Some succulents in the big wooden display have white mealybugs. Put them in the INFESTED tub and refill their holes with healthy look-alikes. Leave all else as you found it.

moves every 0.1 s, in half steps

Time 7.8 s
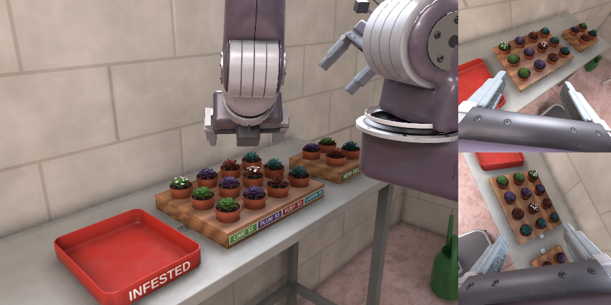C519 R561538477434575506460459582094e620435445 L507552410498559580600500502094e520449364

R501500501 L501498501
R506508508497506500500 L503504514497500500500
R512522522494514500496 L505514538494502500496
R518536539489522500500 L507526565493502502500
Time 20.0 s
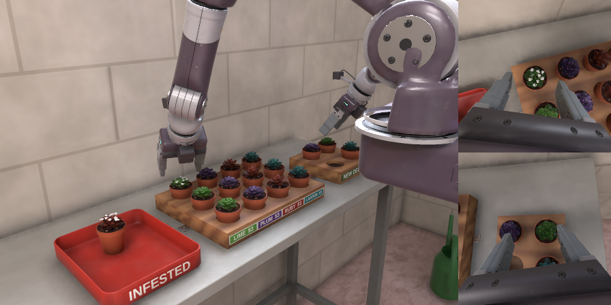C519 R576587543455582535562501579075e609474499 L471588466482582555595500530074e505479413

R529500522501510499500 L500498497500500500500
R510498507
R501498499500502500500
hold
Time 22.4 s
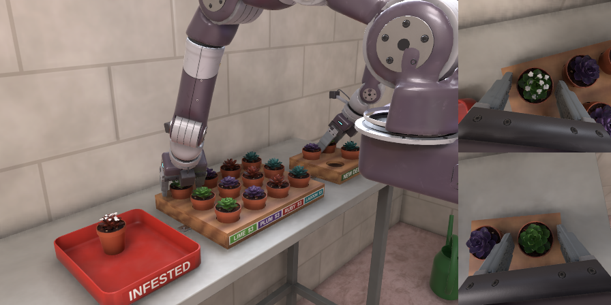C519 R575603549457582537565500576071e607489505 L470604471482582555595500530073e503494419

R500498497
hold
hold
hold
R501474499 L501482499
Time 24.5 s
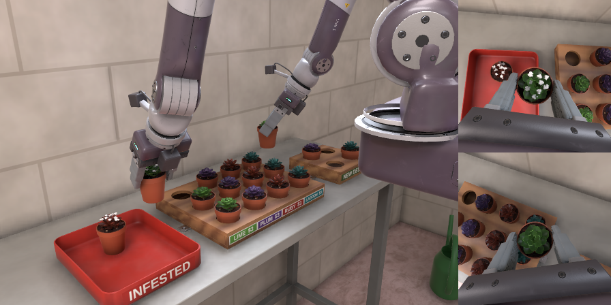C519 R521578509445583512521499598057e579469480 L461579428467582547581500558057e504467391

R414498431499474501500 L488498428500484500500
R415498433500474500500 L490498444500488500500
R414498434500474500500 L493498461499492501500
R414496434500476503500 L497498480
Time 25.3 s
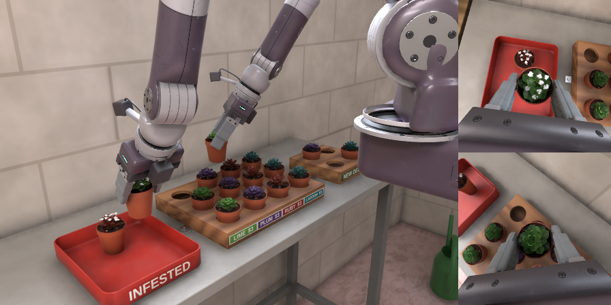C519 R489578484444583494489500599057e561476469 L458579415462582544575500566057e503466384

R493496493500498503500 L504496498
R503496500499498501500
R504498501
hold
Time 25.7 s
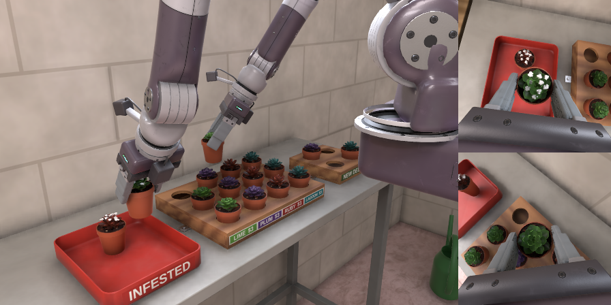C519 R487578483444583493487500599057e560476469 L458579415462582544575500566057e503466384

hold
hold
L504496501
R506496500
hold
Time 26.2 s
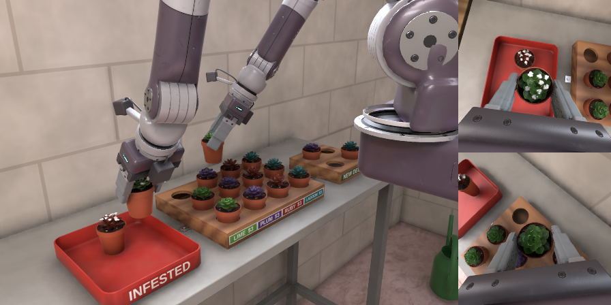C519 R487578483444582493487500599057e560476469 L458579415462582544575500566057e503466384

L504498501
hold
hold
R490498490 L499502477
R474498478 L496514458
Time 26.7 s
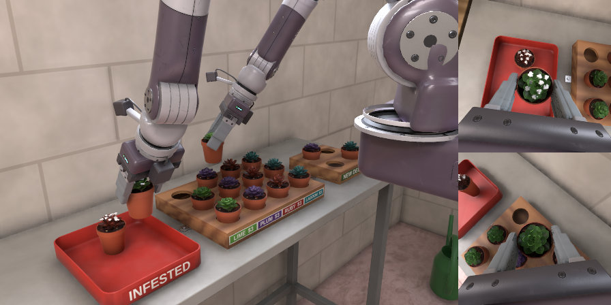C519 R487578483444582493487500599057e560476469 L458579415462582544575500566057e503466383

R455498466 L495546456
R444500457 L495576470
R440510456 L498588484
R442522459 L501586496
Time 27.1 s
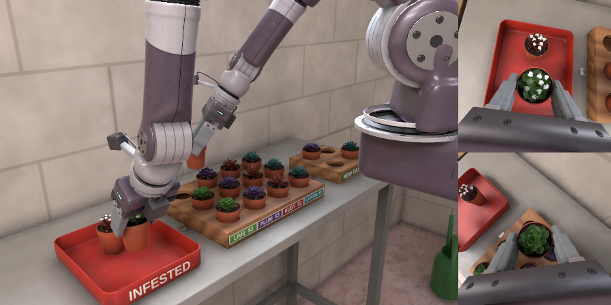C519 R475579474444583493487500599057e554482463 L457594407463581544576499565057e496479379

R460544470 L503566500
R474560481 L506544500
R490564490 L506522500
R500556497 L503506500499500501517
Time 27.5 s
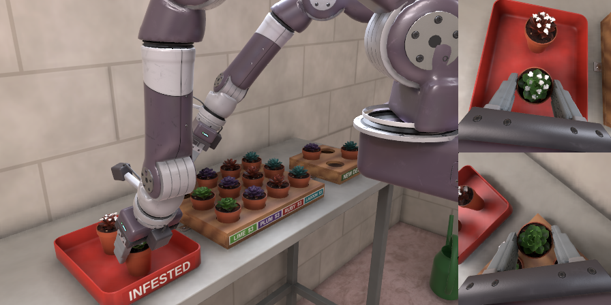C519 R468591469444583493487500599057e549495460 L457605407462581544575500566057e493489379

R504546501
R503538503 L503498500
R501532501
R503526500
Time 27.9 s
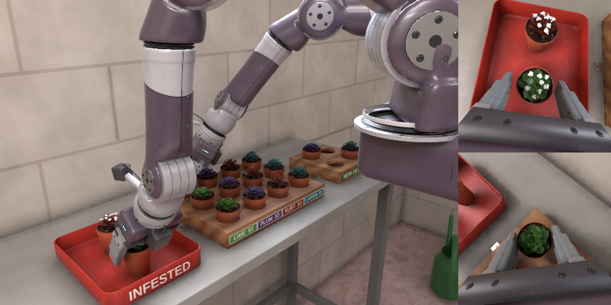C519 R468601469444583493487500599057e548504461 L457605407462582544575500566074e493489379

R504514498
hold
hold
R504496501 L503498500
hold
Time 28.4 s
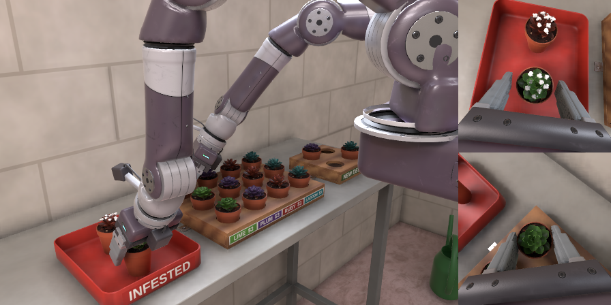C519 R468603469444583493487500599057e548505461 L457605407462582544575500566074e493489379

hold
R506498503
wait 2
R504496498
hold
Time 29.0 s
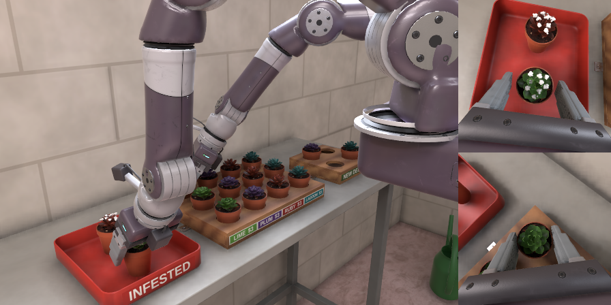C519 R468603470444583493487500599057e548505461 L457605407462582544575500566074e493489379

R504498498500500500517
hold
hold
hold
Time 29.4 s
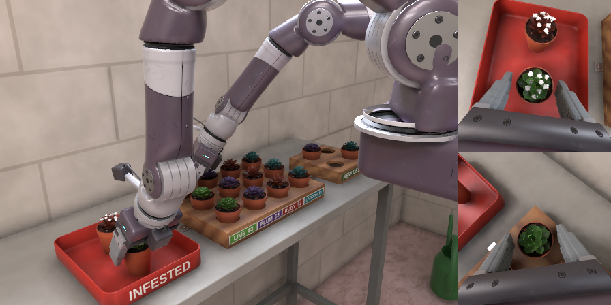C519 R468603470444583493487500599074e548505461 L457605407462582544575500566074e493489379

R506486500 L503488500
R506464500 L503470500
R507440498 L503446500
R510418498 L506426500
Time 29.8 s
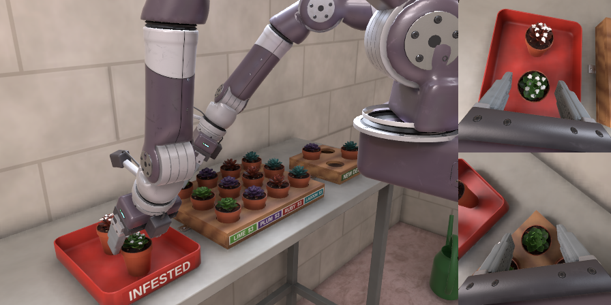C519 R468596470444582493487500599074e549499461 L457599407462582543575500566074e495483379

R524412495500500500505 L513416498500500500505
R545416490 L521414495
R566432486500500500510 L534420491500500500512
R584450481 L546430486
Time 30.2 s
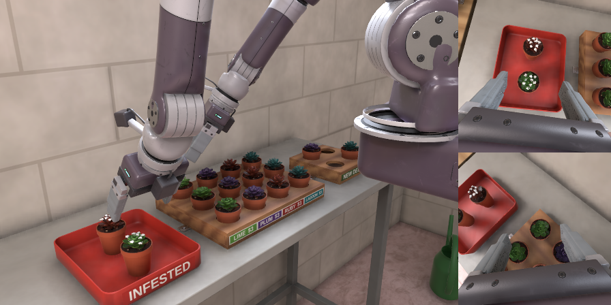C519 R478577468443582493488499599085e554480459 L462580405461582543575500566089e503467378

R594466479500500500506e545432490 L549444486500500500505
R596472481e546438492 L541460489
R585478484500498497503 L527478492e511478494
R563484486 L511490497
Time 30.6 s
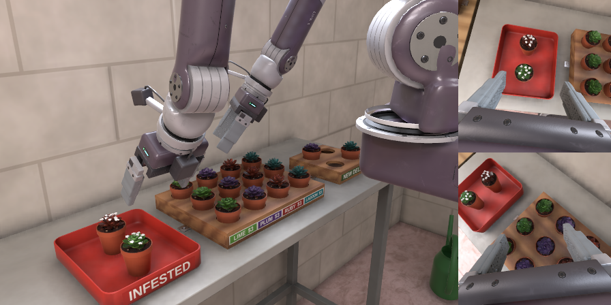C519 R496571464443582493487499599094e564467457 L469573403461582543575500566094e510459376

R539490491 L503498500
R520498497
R510500498500500500500
hold
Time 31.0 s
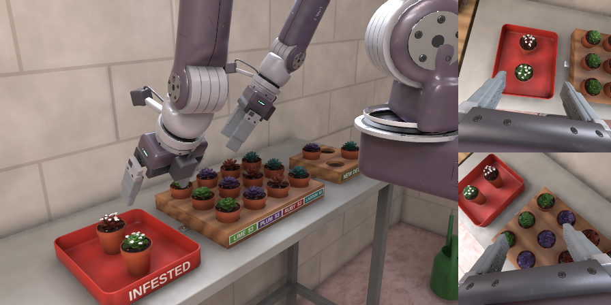C519 R499571463444582493487499599094e567464457 L469573403462582543575500566094e510458376

hold
hold
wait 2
R501500499
hold
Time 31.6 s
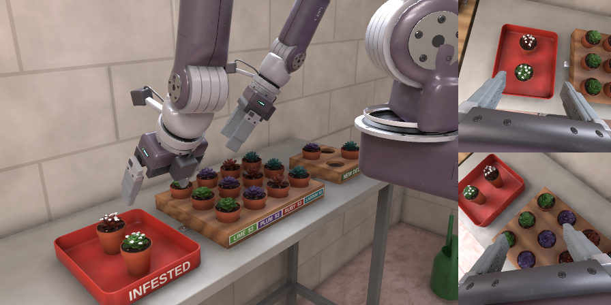C519 R499571463444582493487499599094e567464457 L469573403462582543575500566094e510458376

hold
hold
hold
hold
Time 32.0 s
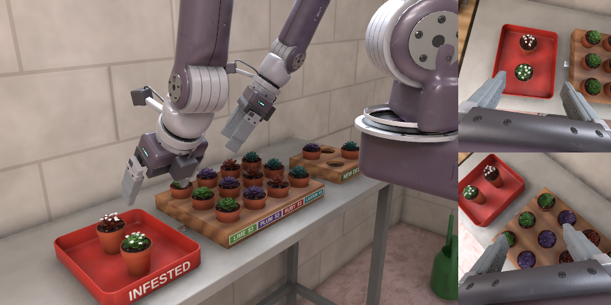C519 R499571463444582493487499599094e567464457 L469573403462582543575500566094e510458376

hold
hold
hold
hold
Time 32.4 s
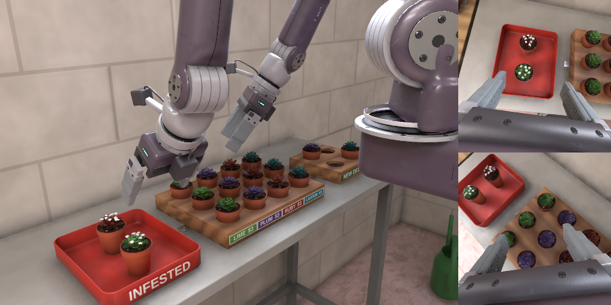C519 R499571463444582493487499599094e567464457 L469573403462582543575500566094e510458376

done
